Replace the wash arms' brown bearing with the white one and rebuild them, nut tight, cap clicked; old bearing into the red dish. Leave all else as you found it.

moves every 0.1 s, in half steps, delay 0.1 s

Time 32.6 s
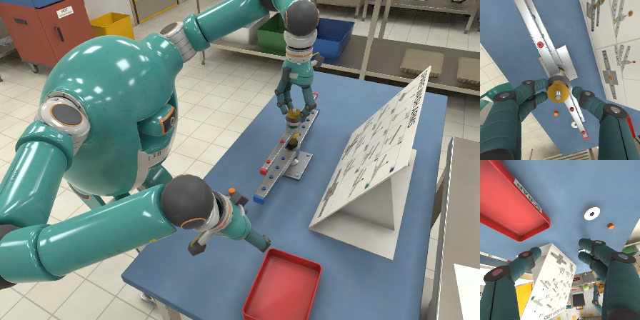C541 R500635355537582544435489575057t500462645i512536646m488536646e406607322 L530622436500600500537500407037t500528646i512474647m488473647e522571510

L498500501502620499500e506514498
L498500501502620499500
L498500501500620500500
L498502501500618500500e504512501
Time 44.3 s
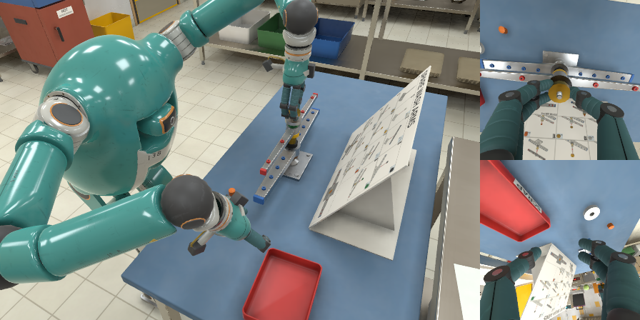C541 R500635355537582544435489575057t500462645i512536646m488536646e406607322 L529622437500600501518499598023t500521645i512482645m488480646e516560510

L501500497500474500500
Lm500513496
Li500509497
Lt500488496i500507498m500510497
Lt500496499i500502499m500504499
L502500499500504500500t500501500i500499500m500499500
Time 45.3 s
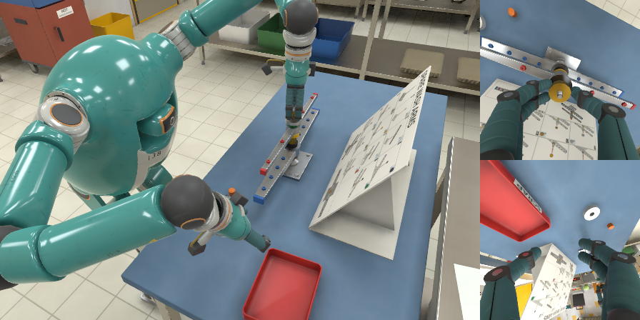C541 R500635355537582544435489575057t500462645i512536646m488536646e406607322 L529622437500600500532500595031t500526646i512479646m488477646e516560510

L502500499500608500500
L502500499502612499500i500498500m500499500
L500500500502612499500i500497501e508514499
L500502500502612499500t500501500m500499501
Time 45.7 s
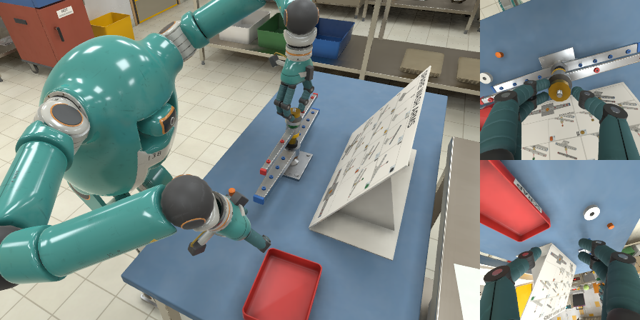C541 R500635355537582544435489575057t500462645i512536646m488536646e406607322 L530622437500600500591500541034t500527646i512476646m488475646e518564510

L499500498500612500500
L501502497500612500500m500499500
L502500499502612499500e506514500
L500500500502612499500
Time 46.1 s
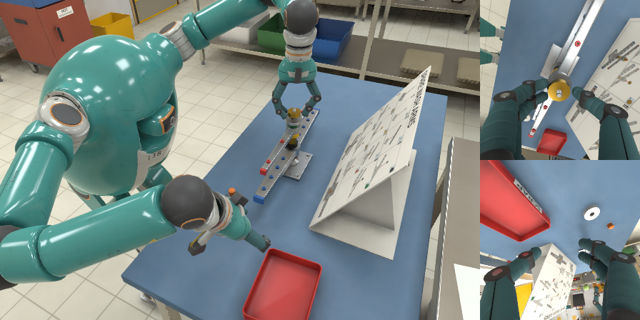C541 R500635355537582544435489575057t500462645i512536646m488536646e406607322 L530622436500600500595500470036t500528646i512474647m488474647e520568510

L497500499502612499500
L497500499502612499500
L499500498500614500500e506512498
L500500500501614502500i500499500
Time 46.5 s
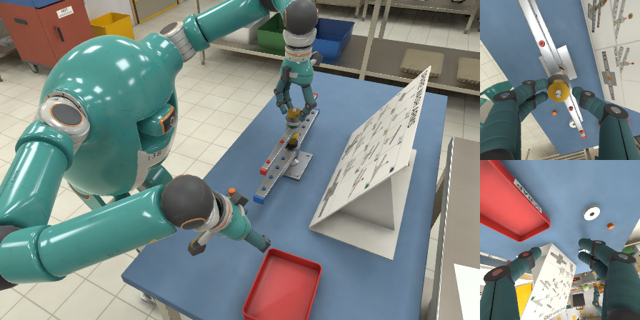C541 R500635355537582544435489575057t500462645i512536646m488536646e406607322 L530622436501600500541500409036t500528646i512474647m488474646e522571510

L498500501502612499500
L498502501502612499500
L498500501500612500500
L500500500500612500500e504510499
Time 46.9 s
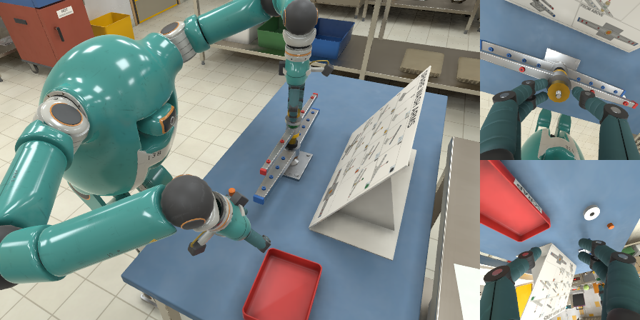C541 R500635355537582544435489575057t500462645i512536646m488536646e406607322 L529622436500600500451500413037t500528646i512473647m488474646e523575509

L500500500502612499500
L500500500502604499500
L500500500500566500500
L501502502500524500500
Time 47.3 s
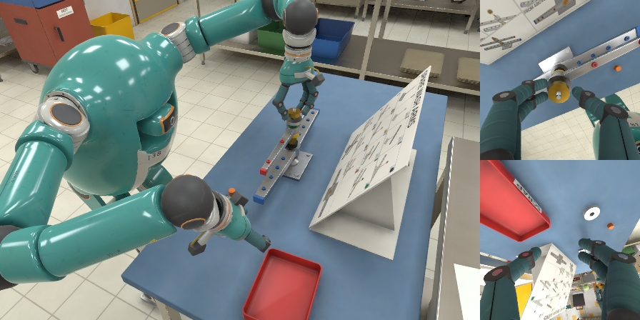C541 R500635355537582544435489575057t500462645i512536646m488536646e406607322 L529622436500600500406500465037t500528646i512473647m488474646e524577509

L500500500500504500500
hold
Lt500496500i500504500m500504500
L500500500500496500500t500495500i500505500
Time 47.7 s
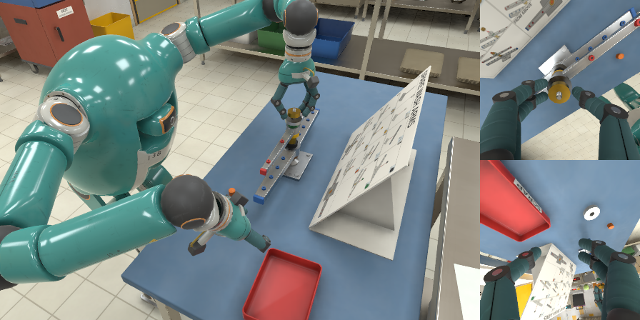C541 R500635355537582544435489575057t500462645i512536646m488536646e406607322 L529622437500600500406500466034t500526646i512475647m488475646e524577509

L498500501500494500500t500495500i500505500m500504500
L498500501500490500500t500495500i500505500m500504500
L501500502500480500500t500497499i500502500m500501500
L502500499500446500500t500488495i500508497m500508497
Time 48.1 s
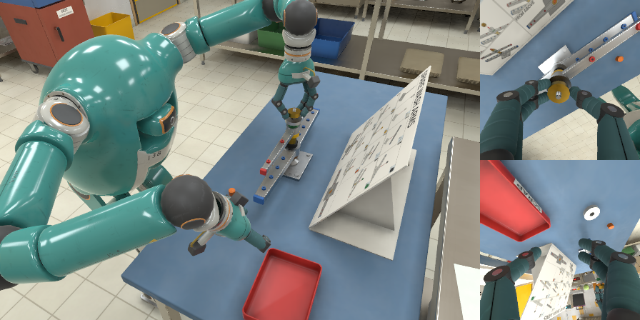C541 R500635355537582544435489575057t500462645i512536646m488536646e406607322 L529622437500600500411500454027t500523646i512479647m488478646e524577509

L502500499498412501500t500480492i500515495m500515495e494484502
L502498499498394501500t500480492i500515495m500515495
L500498500500390500500t500486495i500510497m500512497
L500498500500390500500t500487496i500508498m500511497
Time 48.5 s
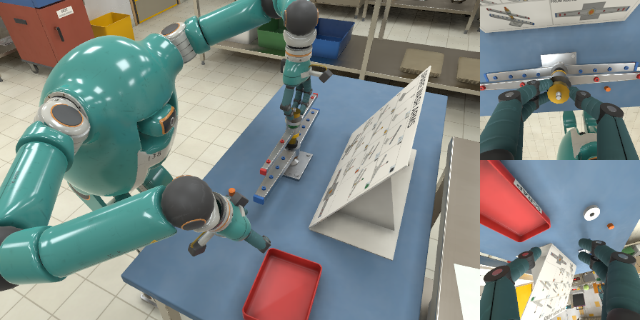C541 R500635355537582544435489575057t500462645i512536646m488536646e406608322 L530622436500600500469500405023t500520645i512481646m488479646e523574509

L500498500498392501500t500488496e492480502
L500498500498392501500t500486495i500509497m500512496
L500498500500390500500t500489496i500508497m500510497
L500498500500390500500
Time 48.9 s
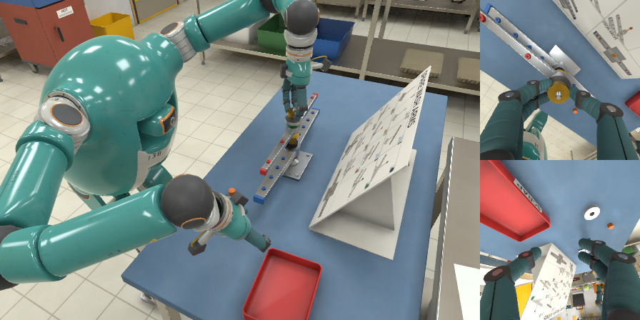C541 R500635355537582544435489575057t500462645i512536646m488536646e406607322 L530622437500600500548500412024t500520645i512481646m488478646e522571510

L499498498497390499500t500488496i500509497m500511497
L497498499497390499500t500486495i500510497m500512496e490480503
L497498499498390501500m500513496
L499498498500392500500
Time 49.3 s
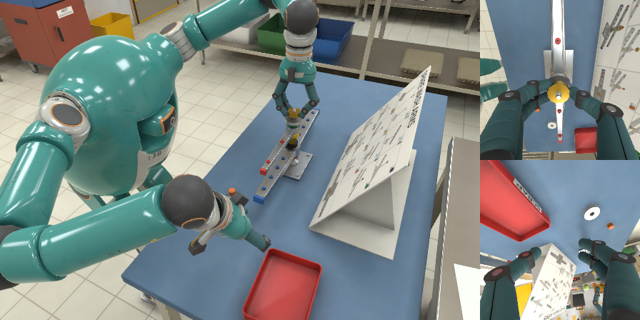C541 R500635356537582544435489575057t500462645i512536646m488536646e407608322 L530622437500600500597500475024t500520645i512481646m488479646e520567510

L499498498500390500500
L499498496497390499500
L499498496497390499500e487476500
L499496496497390499500
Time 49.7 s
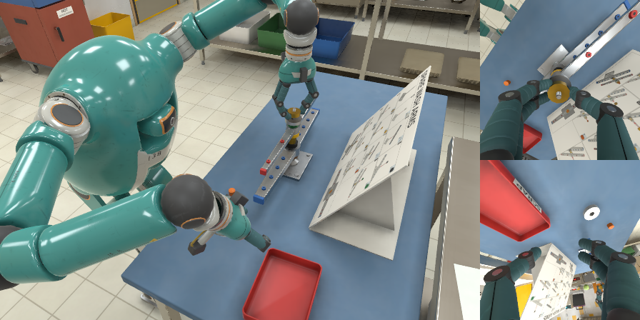C541 R500635356537582544435489575057t500462645i512536646m488536646e407608322 L530622437500600501585500553024t500521645i512481646m488479646e518564510

L499494496498390501500t500487495i500509497m500511497
L499494496498390501500
L501492496497398499500
L501492497499436498500
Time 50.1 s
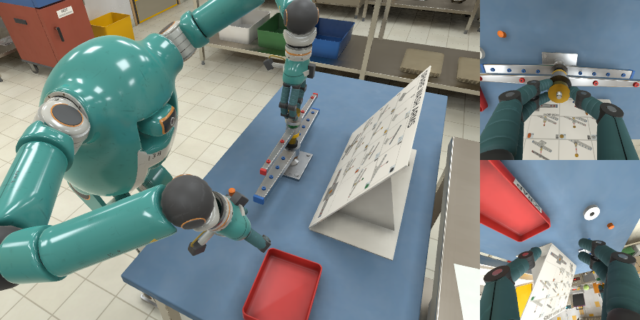C541 R500635355537582544435489575057t500462645i512536646m488536646e406608322 L529621437500600500526500597024t500521645i512481646m488479646e516560510

L501494497i500507498m500510497
hold
hold
L499492498
L500484500
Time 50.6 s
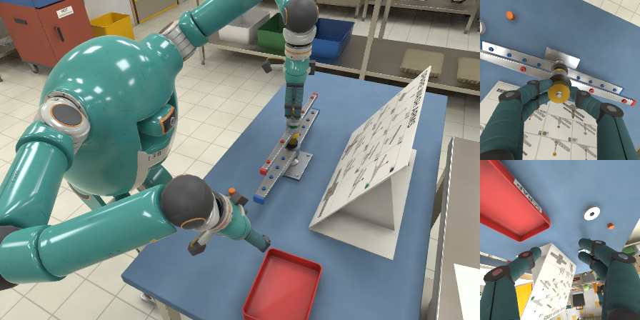C541 R500635355537582544435489575057t500462645i512536646m488536646e406608322 L529620437500600501521499598024t500521645i512481646m488479646e516559510

L500474500
L500468500500500500500t500488496
L500468500t500492498i500504499m500507498
L500474500t500492497i500505498
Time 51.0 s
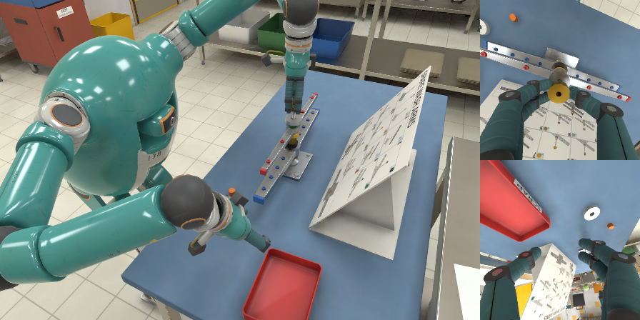C541 R500635355537582544435489575057t500462645i512536646m488536646e406608322 L529615437500600500521500598024t500521645i512481646m488479646e514557510

L499484498t500490497i500506498m500509497
Lt500489496i500507498
Lt500488496m500510497
hold
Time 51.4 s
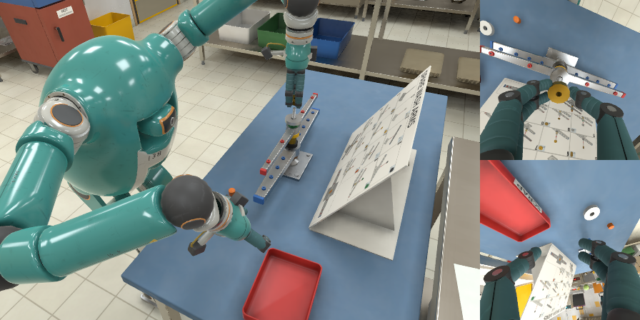C541 R500635355537582544435489575057t500462645i512536646m488536646e406608322 L529612437500600500521500598024t500521645i512481646m488479646e514557509

L498498501
L489492499
L477484495500504500500
L458486488500530500500e490486495
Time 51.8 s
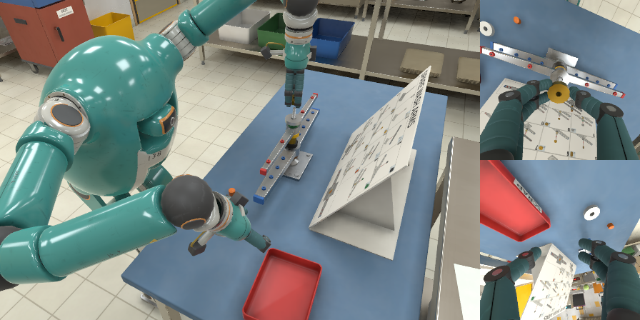C541 R500635355537582544435489575057t500462645i512536646m488536646e407608322 L528611437500600501522500598024t500521645i512481646m488479646e513556509

L442492483500560500500
L426498479500584500500
L419504477500598500500
L419512475502606499500
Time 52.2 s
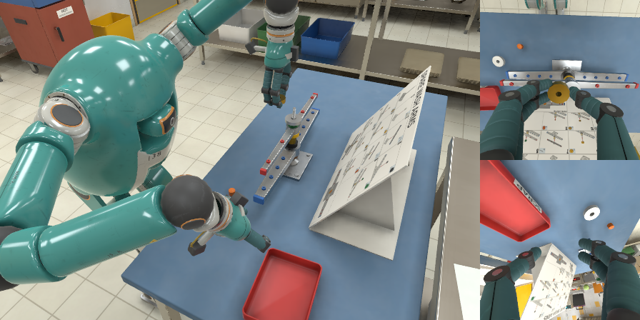C541 R500635355537582544435489575057t500462645i512536646m488536646e407608322 L514610433500600500565500576024t500521645i512481646m488479646e513555506

L424524474503606501500
L437544472503596501500e509518463
L449564470501584502500
L464582472501572502500
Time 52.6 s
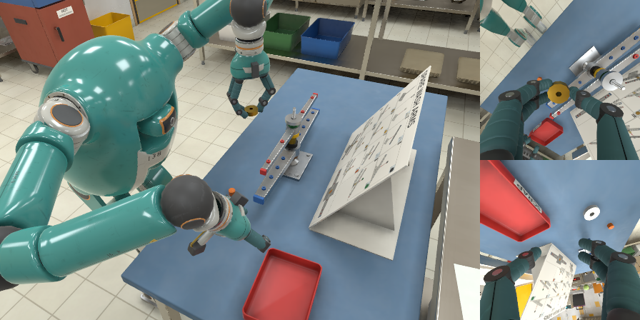C541 R500635355537582544435489575057t500462645i512536646m488536646e407607322 L498619426501600501600499505024t500521645i512481646m488479646e515559498

L479594473500562500500
L486598475500556500500
L488598476500554500500
L493598483500538500500
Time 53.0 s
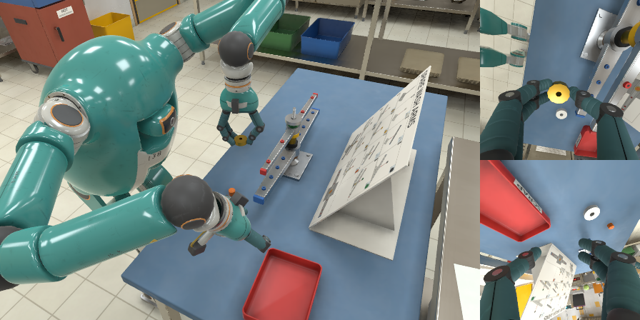C541 R500635355537582544435489575057t500462645i512536646m488536646e407608322 L494637421500600501594500466024t500521645i512481646m488479646e519571489

L496594489498520501500e512544479
L498578494
L500560500
L501544502500500500500
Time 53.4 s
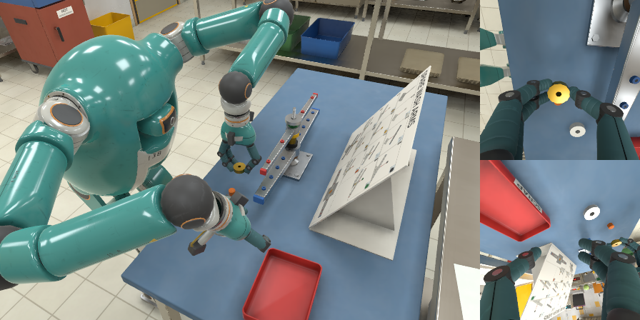C541 R500635355537582544435489575057t500462645i512536646m488536646e406607322 L493656419500600500588500453024t500521645i512481646m488479646e521579485

L500530500
L500524500
L500520500
L500512500
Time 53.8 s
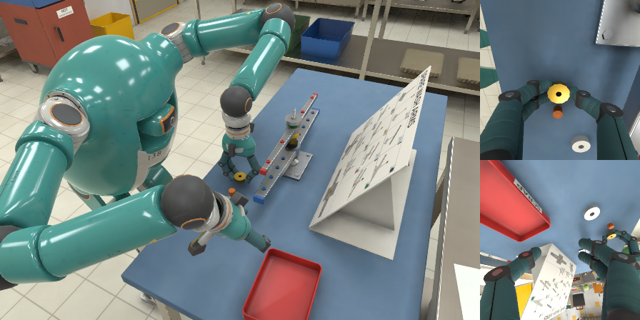C541 R500635355537582544435489575057t500462645i512536646m488536646e406607322 L493663419500600500588500453024t500521645i512481646m488479646e522583484

Lt500490497
hold
hold
L500500500
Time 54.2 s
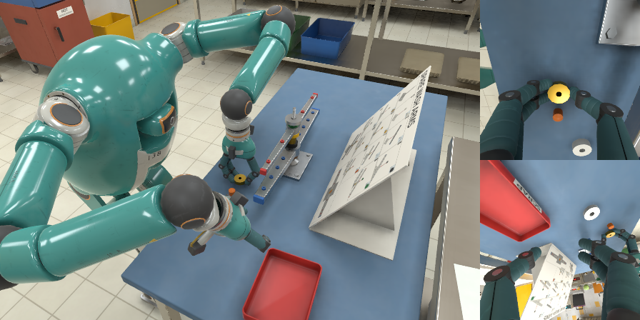C541 R500635355537582544435489575057t500462645i512536646m488536646e406607322 L493663419500600500588500453024t500521645i512481646m488479646e522583484

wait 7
Lt500492498i500505499m500507498
L502502499t500498499i500501499m500502499
Lt500501500i500499500m500499500
L500500500500498500500t500502500i500498500m500498500
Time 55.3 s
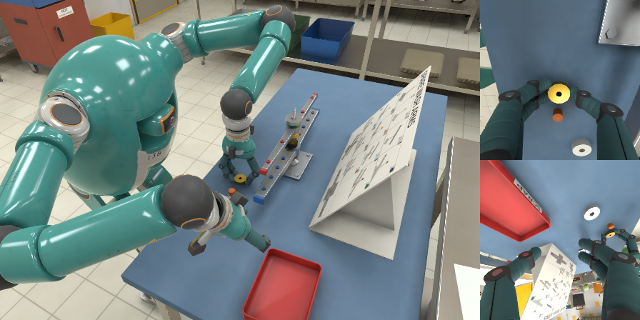C541 R500635355537582544435489575057t500462645i512536646m488536646e406607322 L493663419500600500588500453026t500522646i512480646m488478646e522583484

L500490500t500503500i500496500m500496500
L500476500t500504500i500494500m500495500
L500456500t500513500i500487500m500487500
L498436501t500515500i500485500m500487500
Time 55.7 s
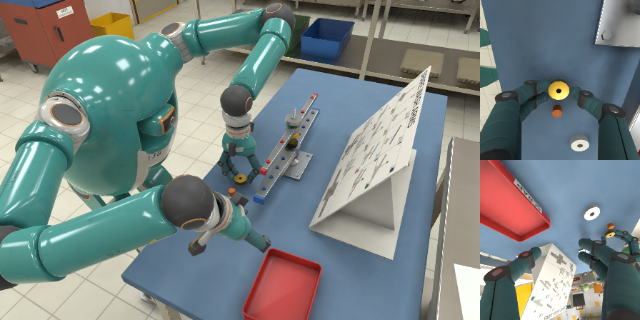C541 R500635355537582544435489575057t500462645i512536646m488536646e406607322 L493658419500600500589500454038t500528646i512474646m488472646e522580485

L503416503m500489500
L507406508i500493500
L513402515t500502500
L519402521
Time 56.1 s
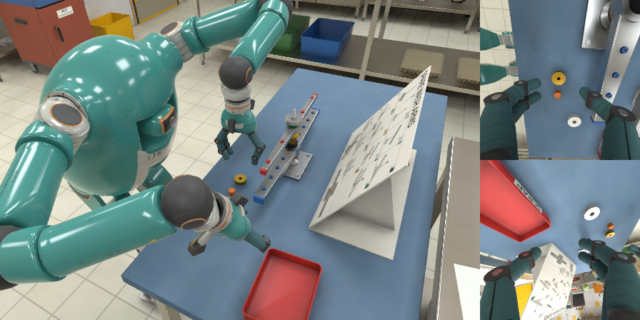C541 R500635355537582544435489575057t500462645i512536646m488536646e406607322 L495639421500600499589499454060t500540646i512462646m488462646e520571491

L525402526e487456540
L527406527e487460540
L538414528e489468539
L552424532
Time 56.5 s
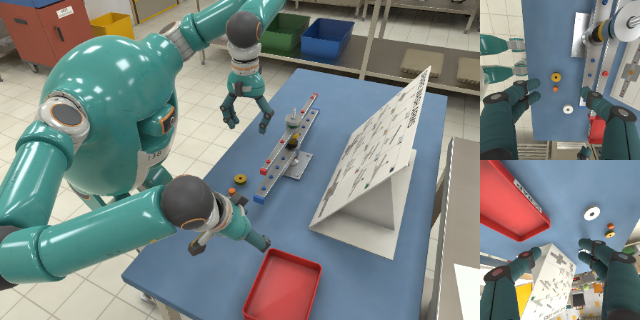C541 R500635355537582544435489575057t500462645i512536646m488536646e406607322 L503616428500600499589500454061t500540646i512462646m488462646e517563499

L572448534
L586470532
L591490528
L588506525
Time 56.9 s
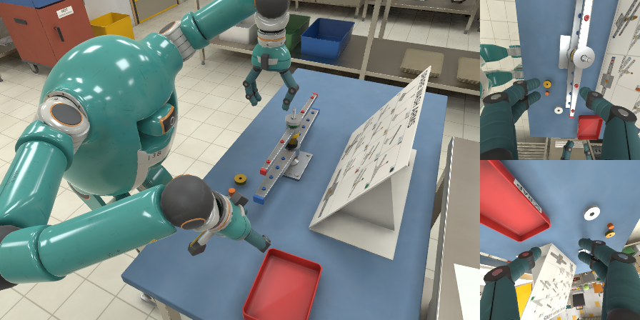C541 R500635355537582544435489575057t500462645i512536646m488536646e406607322 L519611434500600500589500453061t500540646i512462646m488462646e518564507

L569530520
L547550515
L523564507
L508570499
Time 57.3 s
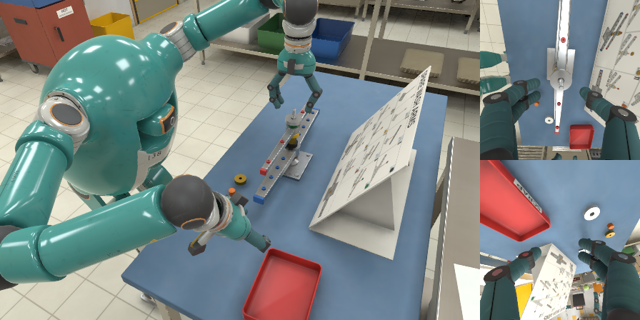C541 R500635355537582544435489575057t500462645i512536646m488536646e406607322 L530622437500600500589500454061t500540646i512462646m488462646e521570510

L499564498500502500500
L500552500
L500538500
L500526500
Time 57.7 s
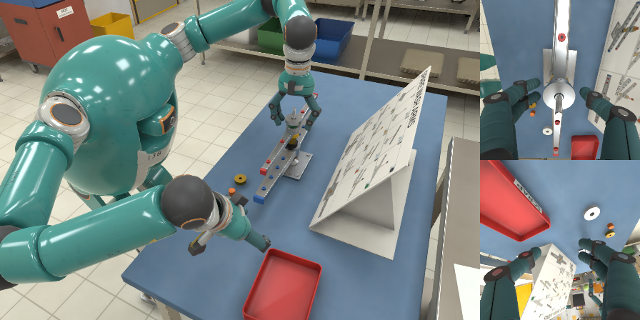C541 R500635355537582544435489575057t500462645i512536646m488536646e406607322 L530632437500600500588500453061t500540646i512462646m488462646e523575511

L498514501
hold
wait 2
Lt500492500i500508500m500508500
Lt500488500i500512500m500512500
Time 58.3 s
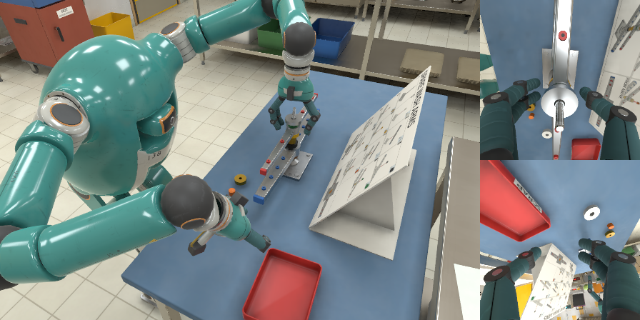C541 R500635355537582544435489575057t500462645i512536646m488536646e406607322 L530634437500600500588500453058t500538646i512463646m488463646e523576511

Lt500488500i500512500m500512500
Lt500487500i500512500m500512500
Lt500497499i500502500m500502500
Lt500489497i500508498m500507498
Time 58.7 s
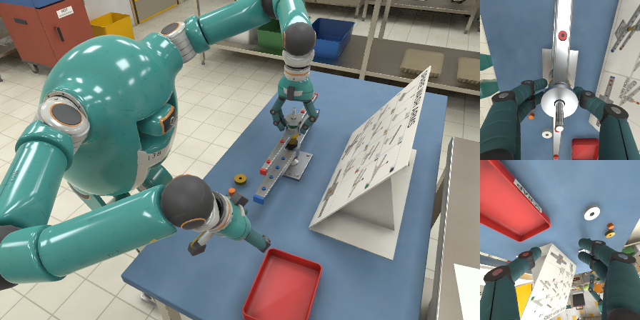C541 R500635355537582544435489575057t500462645i512536646m488536646e406607322 L530633437500600500588500453031t500525646i512476647m488476646e523576511

Lt500483493i500512496m500512496
Lt500477491i500517495m500517495
hold
Lt500478491i500516494m500515495
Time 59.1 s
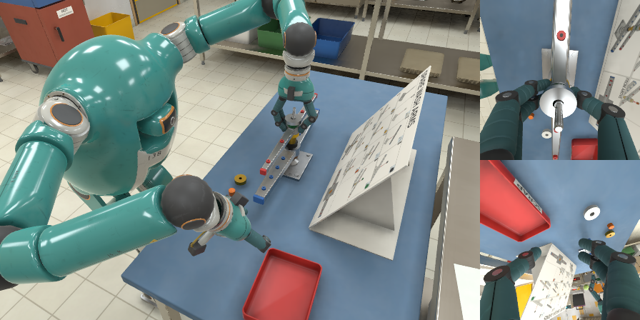C541 R500635355537582544435489575057t500462645i512536646m488536646e406607322 L530634437500600500588500453026t500522644i512479646m488479645e523576511

hold
Li500516495
L500496500
L500494500
L500488500e496488499
L498478501
L498476501
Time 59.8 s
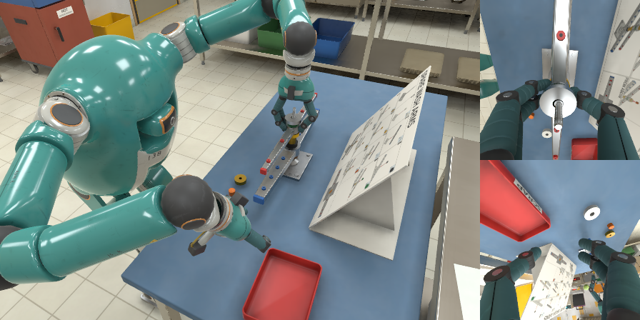C541 R500635355537582544435489575057t500462645i512536646m488536646e406607322 L530632437500600500588500453026t500522644i512478646m488479645e523574511

hold
hold
hold
hold
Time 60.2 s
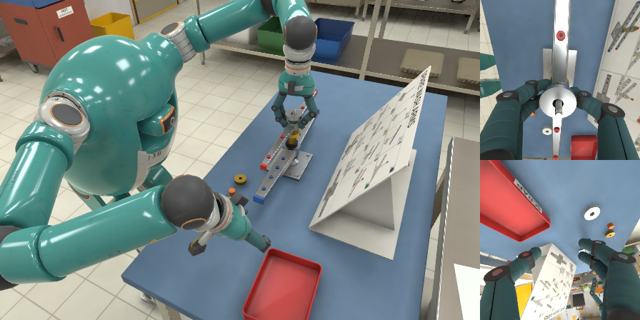C541 R500635355537582544435489575057t500462645i512536646m488536646e406607322 L530630437500600500588500453026t500522644i512479646m488479645e523573511

L500484500
L500466500
L498446501
L498434501
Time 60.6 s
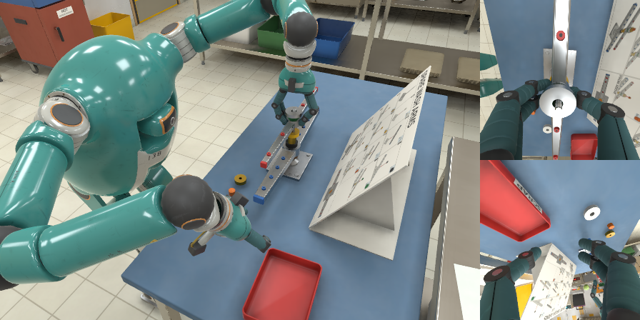C541 R500635355537582544435489575057t500462645i512536646m488536646e406607322 L530625437500600500588500453026t500521644i512478646m488479645e522571510

L498426501
L498426501
L496430499
L487434500
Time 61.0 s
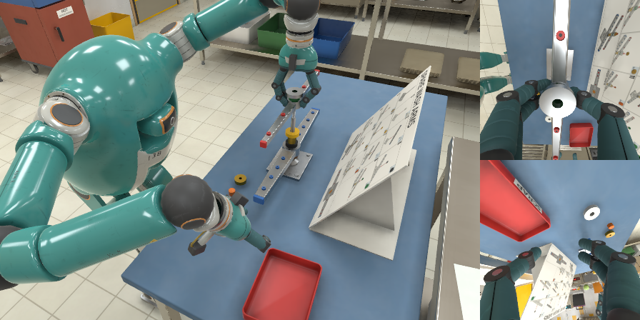C541 R500635355537582544435489575057t500462645i512536646m488536646e406607322 L530610437500600500588500453026t500521644i512478646m488479645e519565509

L461454504
L437480507e487476512
L415498510
L402506510
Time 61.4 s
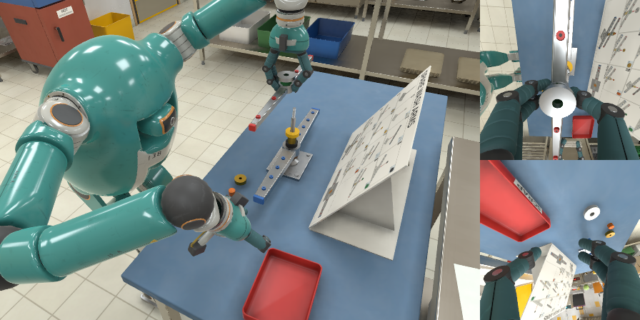C541 R500635355537582544435489575057t500462645i512536646m488536646e406607322 L517603438500600500588500453026t500521644i512478646m488479645e516560510

L398512509
L398518509i500517493
L405538505
L418558501e497496484
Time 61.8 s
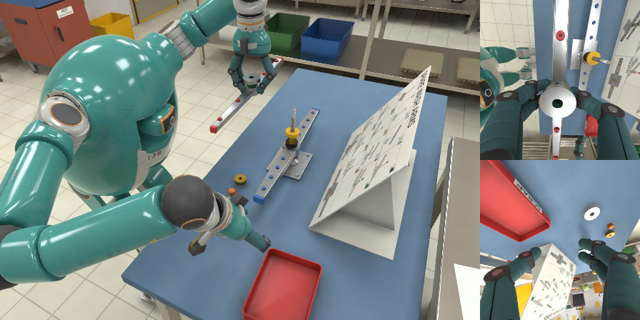C541 R500635355537582544435489575057t500462645i512536646m488536646e406607322 L496608440501600500588499453026t500521644i512478646m488479645e515558511

L443578493
L465592488
L481600487
L489602487
